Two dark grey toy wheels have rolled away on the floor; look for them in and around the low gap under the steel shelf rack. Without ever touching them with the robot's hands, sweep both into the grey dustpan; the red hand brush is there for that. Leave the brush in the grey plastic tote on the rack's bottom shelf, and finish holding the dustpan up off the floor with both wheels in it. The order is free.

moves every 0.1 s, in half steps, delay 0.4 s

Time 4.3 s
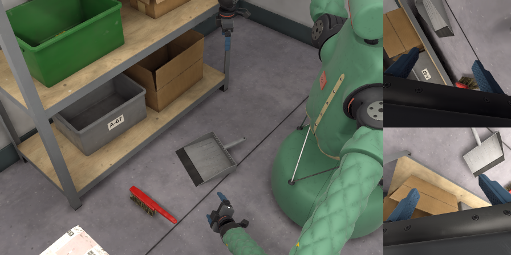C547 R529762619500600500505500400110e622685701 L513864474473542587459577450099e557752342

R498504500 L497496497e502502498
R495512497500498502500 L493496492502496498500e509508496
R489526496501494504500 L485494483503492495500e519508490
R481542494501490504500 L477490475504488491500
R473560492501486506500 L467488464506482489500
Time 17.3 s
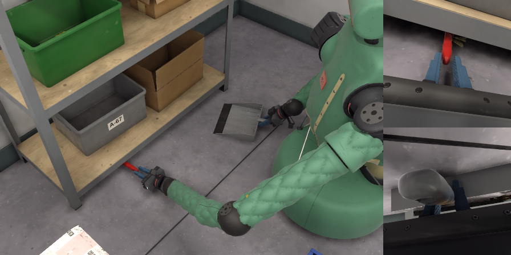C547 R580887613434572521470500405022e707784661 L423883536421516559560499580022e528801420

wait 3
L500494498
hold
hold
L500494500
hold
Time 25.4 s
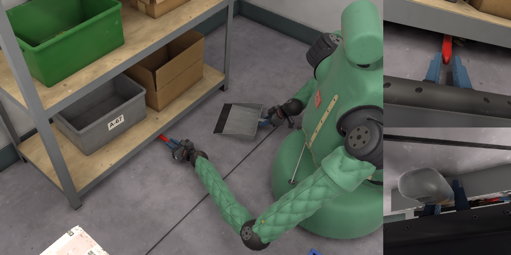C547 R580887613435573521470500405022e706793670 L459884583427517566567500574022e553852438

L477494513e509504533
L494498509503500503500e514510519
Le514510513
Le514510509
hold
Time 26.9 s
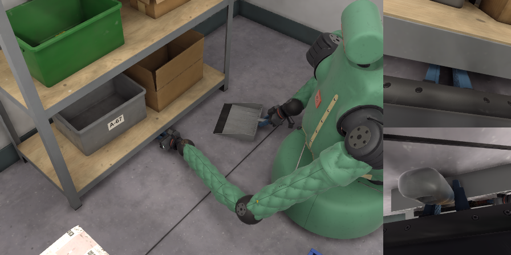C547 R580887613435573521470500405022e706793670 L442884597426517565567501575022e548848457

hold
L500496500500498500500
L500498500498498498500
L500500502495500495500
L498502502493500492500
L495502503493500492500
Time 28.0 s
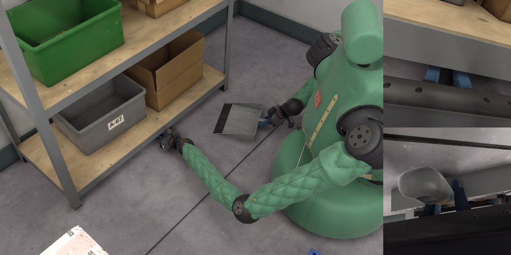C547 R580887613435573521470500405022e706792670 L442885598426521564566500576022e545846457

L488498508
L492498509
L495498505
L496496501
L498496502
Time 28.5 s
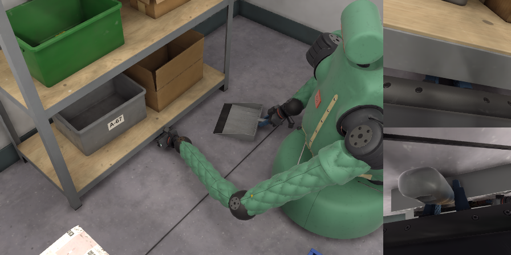C547 R580887613435573521470500405022e706792670 L439886600427523564566500575022e542843461

hold
hold
hold
L498494498
L493496492
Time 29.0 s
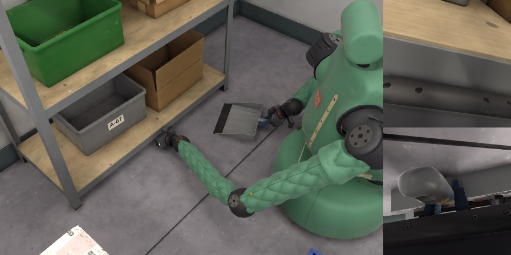C547 R580887613435573521470500405022e706792670 L437886601427523564566501575022e542843462

L488496487500500498500
L486496481
L479496475
L474496470
L471494465500496500500
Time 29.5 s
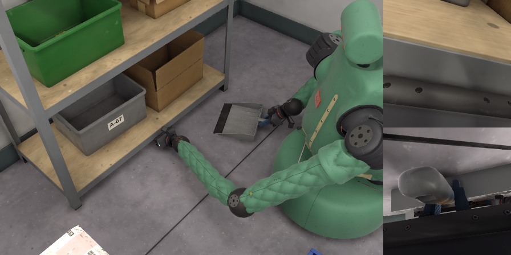C547 R580887613435573521470500405022e706792670 L437886600427524564566500575022e541842461

L466496460
L466496460500496500500
L464496458500494500500
L465496454500492500500
L465496454500492500500
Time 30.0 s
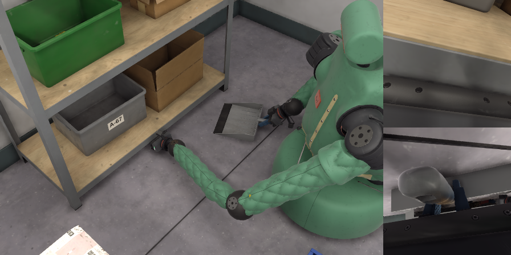C547 R580887613435573521470500405022e706792670 L430886592427524563565500576022e539841457

L465496454500490500500
L467496454500488500500e493492486
L470496451502486500500e497496487
L468496448500482500500e502502490
L470496449500480500500e508508493
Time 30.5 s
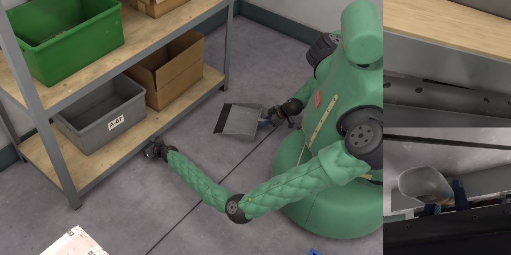C547 R580887613435573521470500405022e706792670 L421886580423525559561500579022e538840452

L474496449500480500500e507508495
L477496452500480500500e507508497
L487496465500484500500e509508498
L510496473500490500500e513512486
R500496500502500502500 L529496478e516514471
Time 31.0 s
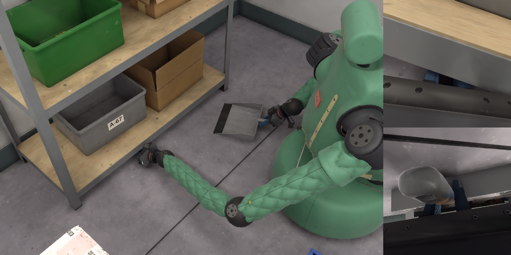C547 R580887613435573521470500405022e706792670 L412886567415525546548500588022e538840449

L540496476
L538496465500504500500
L512494445500508500500
L477492426500512500500
L455492413500514500500e476466431
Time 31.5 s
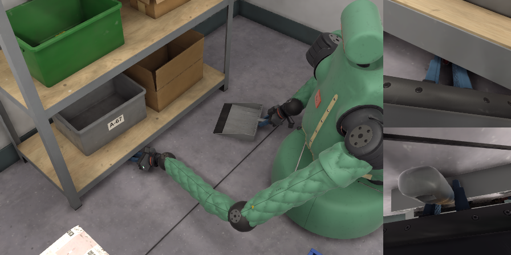C547 R580887612435573521470500405022e706793670 L414886558410525537538500592022e542843442

L446492407500514500500e475462435
L443492404500514500500e479466444
L441492402500514500500e484468452
L444492408500512500500e484468462
L450492416500510500500e487476473
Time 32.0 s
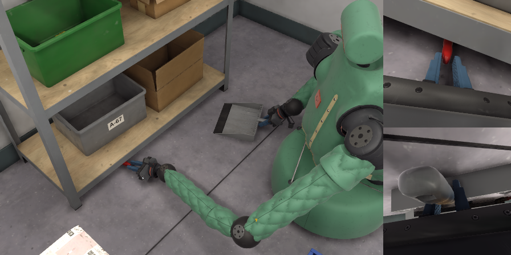C547 R580887613435573521470500405022e706792670 L413886543415526545547500588022e541840427

L461494432500508500500e495490485
L475494456500506500500
L488496479
hold
hold
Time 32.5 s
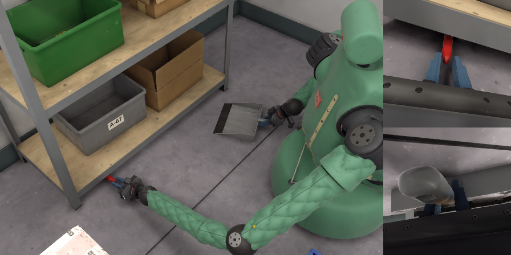C547 R580887613435573521470500405022e706793670 L398885516423527558560500580022e536830413

hold
hold
hold
hold
L500496502
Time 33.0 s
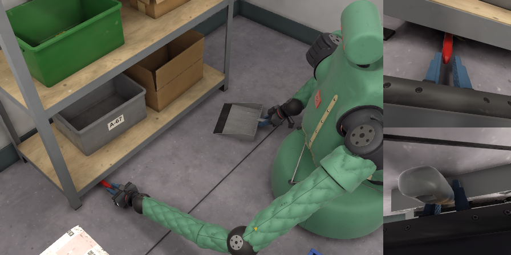C547 R580887612435573521470500405022e706793670 L396885512424527559561500579022e536831413

hold
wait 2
L492496507
L483496515502500500500
L468496526502500502500
L456498532
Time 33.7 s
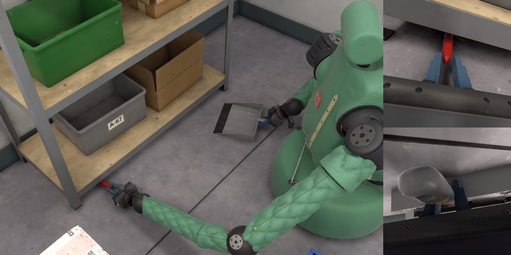C547 R580887613435573521470500405022e706793670 L395885512424527559561500579022e536831413

L452498535
L452496535503500503500
L460496532
L473496529
L489496522501500504500
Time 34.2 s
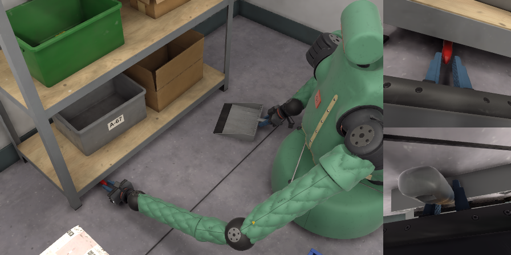C547 R580887613435573521470500405022e706793670 L389885517424527560562500579022e535834425

L498496520502504502500
L494494511502512502500
L487494505500516500500
L487494505500518500500
L494494511502516500500
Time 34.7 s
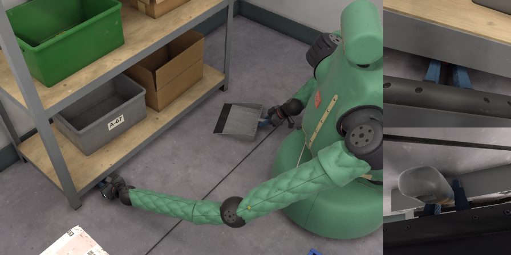C547 R580887613435573521470500405022e706793670 L380886525424525561563500578022e532834448

L510494522502514500500
L524494534500510500500
L536494540500508500500
L547496547
L557496551502506502500e527536471
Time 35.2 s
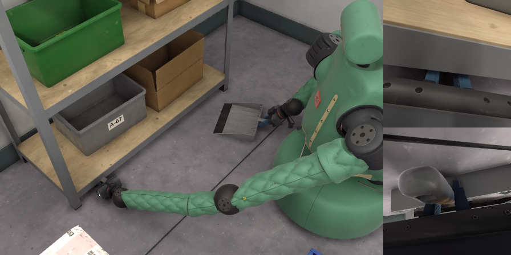C547 R580887613435573521470500405022e706793670 L378886529435525572574499567022e526826457

L561496558502510500500e523528476
L563492560500512500500
L564494563500512500500
L565496559502512500500
L567496559502512500500
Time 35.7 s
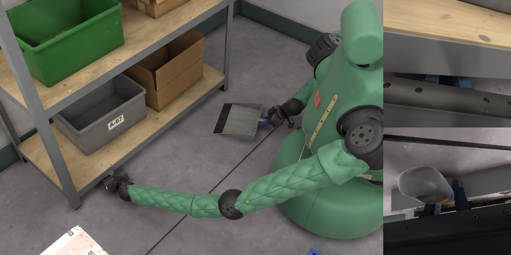C547 R580887613435573521470500405022e706793670 L389886541439525576578500563022e532834451

L565492559502514500500
L568494557502516500500
L568494557502518500500
L570492558502518502500e508508502
L572492556500522500500e503504503
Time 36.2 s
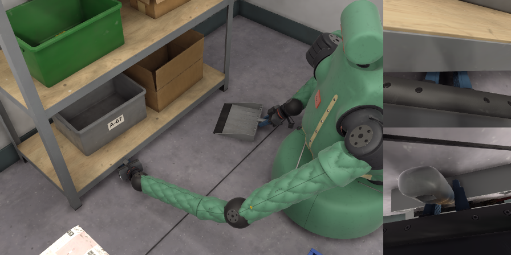C547 R580887613435573521470500405022e706793670 L406886558448525581584500554022e537839447

L572492554500524500500e507506508
L573494552502526500500e508508512
L577494551502528500500e505506513
L574490546500530500500e501502515
L574492544500530500500e500502518
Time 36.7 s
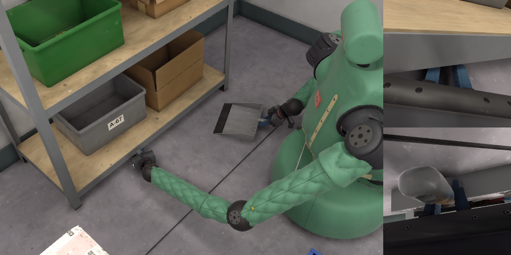C547 R580887613435573521470500405022e706793670 L425885573464526590593500538022e539841446

L568494537502530500500
L567494533502530500500
L561492529502530500500
L556494524502532500500
L553494521502532500500
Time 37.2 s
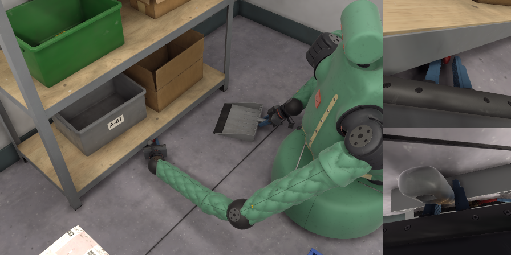C547 R580887613435573521470500405022e706793670 L443885585487526595599500514022e539841448

L551494519502530500500
L550496513502526500500e490490520
L556496506500524500500e494496507
L562494495500516500500e508512481
L573496485500510500500e519524459
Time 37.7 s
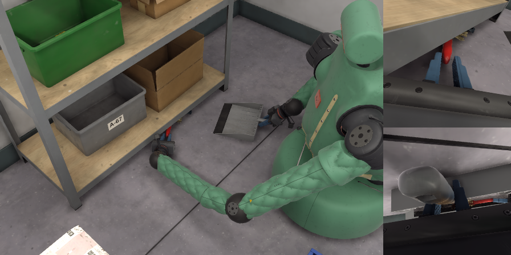C547 R580887613435573521470500405022e706793670 L461885593519526595598500481022e538839456

L576496477e527528442
L579496474e527528438
L575494473e527524440
L571494474e527524449
L564490479e522516454
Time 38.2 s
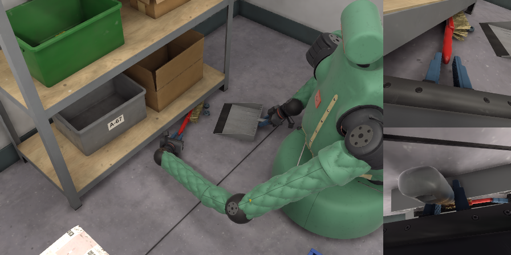C547 R580887613435573521470500405022e706793670 L478885593533526591594500465022e541842448

L564492479
L564492479502502498500
L558490480
L553490483
L544492485
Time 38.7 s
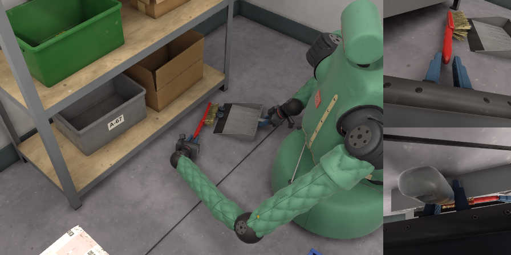C547 R580887613435573521470500405022e706793670 L498884586533527590594500466022e548847432

L527492489
L517494496
L509496498
hold
hold
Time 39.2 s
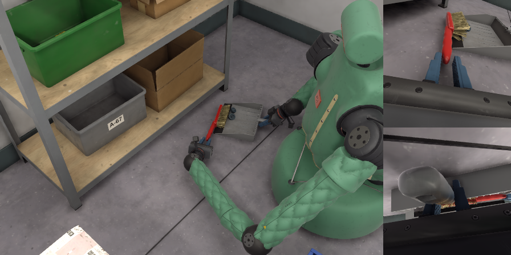C547 R581887612435573521469500405022e706793670 L511883582532527591594500467022e554850423

hold
L491498502
L481498504
L467498509
L456498513e477490530
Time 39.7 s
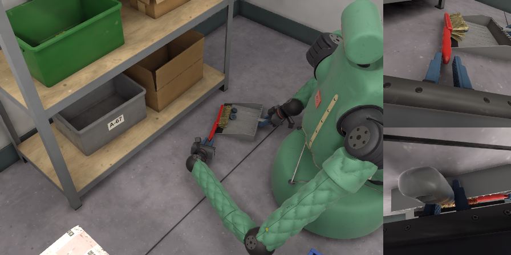C547 R580887613435573521469500405022e706793670 L513882581534526591594500465022e554850423

L450500514e474488535
L448500513e478490536
L454504515
L459508512
L470510508
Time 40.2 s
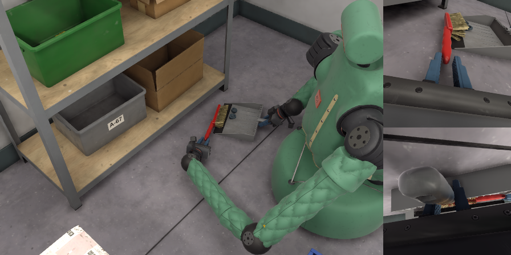C547 R580887613435573521470500405022e706793670 L506883583535526590593499464022e551849427

R500496500500500502530 L478510506498500502526
L489504504
hold
hold
hold
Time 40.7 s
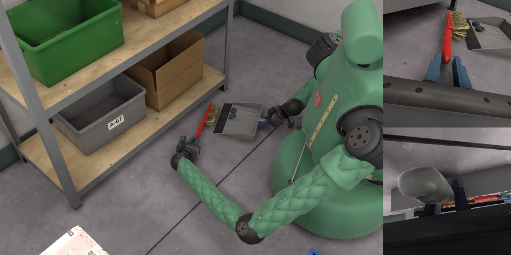C547 R580887613435573521470500405022e706793670 L494886586535525590593500464022e547847437

hold
hold
hold
hold
hold
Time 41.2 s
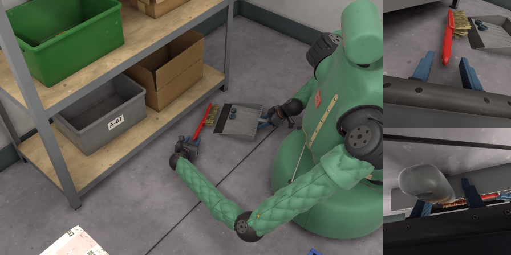C547 R580887613435573521470500405052e707793669 L493886587535526590593500464048e546847438

L500498498
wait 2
L500496500
hold
R500496500 L498496498
R500488500502500502500 L496494491
R500480498503500507500e501490506 L493492484
R501482494e453478547 L494490482
R502486492501500504500e397464591 L495492485
R501486496501500504500e365454604 L495494487
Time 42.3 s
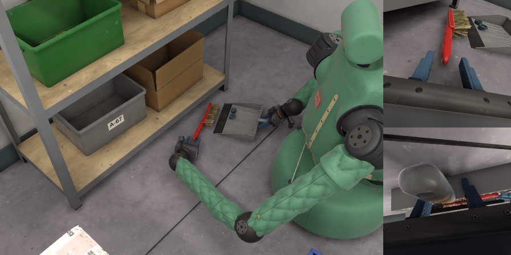C547 R580886613434573521470500405052e707793669 L493886586535526590593500464048e546847437

R501480504503500505500e357448596 L495492487
R503480507503500507500e390458567 L495492487
R502482502503500507500e446478532 L497494487
R502484500e481490510 L497492487
R500484500501500504500e493494505 L495492487
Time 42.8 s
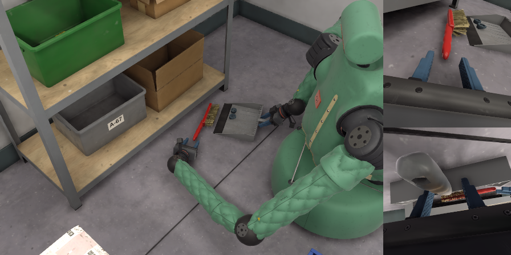C547 R581882612431569522470500405052e689785684 L491885582535526590593500464048e546846434

R498480502503500507500e484492509 L493492474500502500500
R491468502504500511500e464486517 L489486447498506500500
R476464507504500511500e426478529 L483480419498510502500
R448474515e379476540 L483482406495514503500
R424482523502498500500e348468541 L486484403495514503500
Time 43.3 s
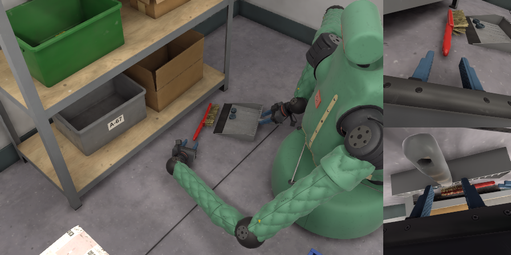C547 R581878612428565523470500405052e674778693 L490884578535526590593500464048e546846431

R411486524503494495500e360462532 L489484408495516503500
R403488522504488491500 L491484410495516503500
R398490517505482485500 L490484420495514503500
R393490514506478481500 L490488430496510501500e491476463
R391490514507476477500 L494490454498508502500
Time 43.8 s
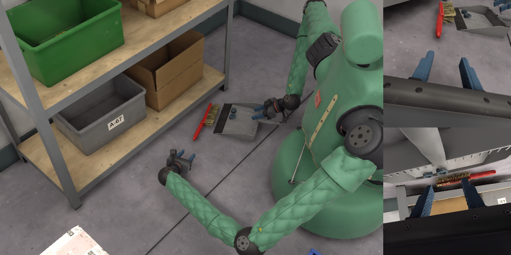C547 R568872616424561523471501404052e649772702 L486880555543530585589500455048e544840417

R395490514507476477500 L497492475
R395490512507474477500 L500494490
R395490512507474479500e515546495 L501496496500502500500
R406490511504476480500e531574490
R419492507504476480500e519582486
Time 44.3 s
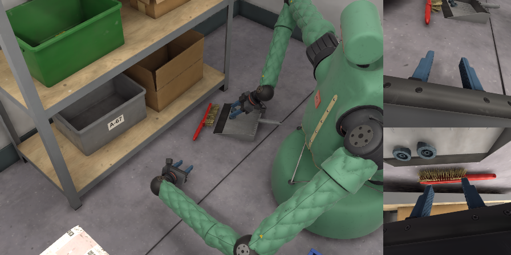C547 R537870621433573513492510401052e622759705 L484877537551534579584500446048e542834405

R434492500508472481500e497566487
R459496491508470481500e480544490
R476496487508470481500e475528493 L500498500
R487498485510470482500
R489498483510470484500
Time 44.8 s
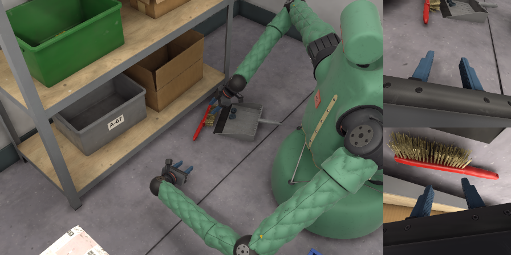C547 R514869623445583504516514402052e624770704 L484877537551534579584500445048e542833405

R489498483508470481500 L500496500
R491498484508470481500
R491498484510470484500
R491498484510470484500
R489498483508470483500
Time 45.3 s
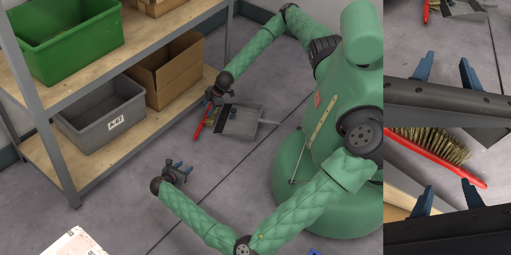C547 R508869618462592497548517414052e617780701 L484877537552534579584500445048e542833405

R489496485508470481500
R491496486508470481500
R491496484508470483500
R489496485510470484500
R489498485510470482500
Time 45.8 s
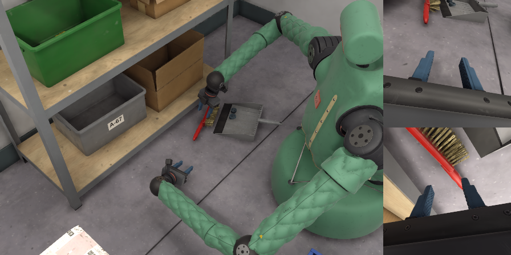C547 R505869614477597496570514430052e611788698 L484877537551534579584500445048e542833405

R489496485510470482500
R492496488507474485500
R494496491506480489500
R495496497504488493500
R498498498503494497500
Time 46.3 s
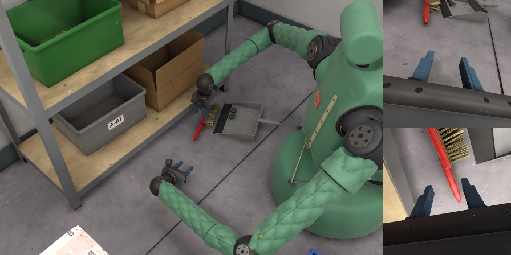C547 R502869610494600500589505454052e601798692 L484877537551534579584500445048e542833405

hold
hold
hold
R500510500
R500528498
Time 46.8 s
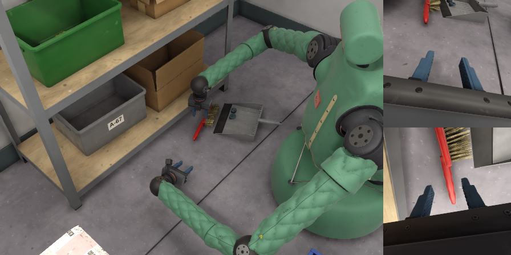C547 R501869609502600504594500467052e595803689 L484877537551534579584500445048e542833405

R501552496
R498566498
R500568498
R500556500
R500538500500500502500
